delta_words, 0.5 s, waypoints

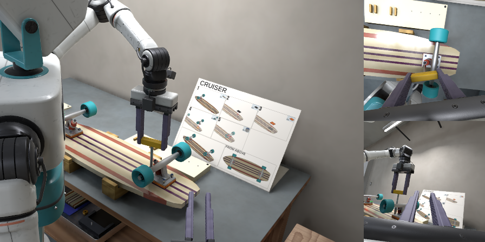R 90 558 708, 0 -37 93, 100 0 0, 30. L -43 550 950, 1 100 0, 93 -1 -36, 68. Base. Camera 748, 4 44 90, 100 -8 0

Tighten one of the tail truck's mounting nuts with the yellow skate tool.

R right 0 tipaway 0 L down 2 tipaway 0 close 10 B500500500
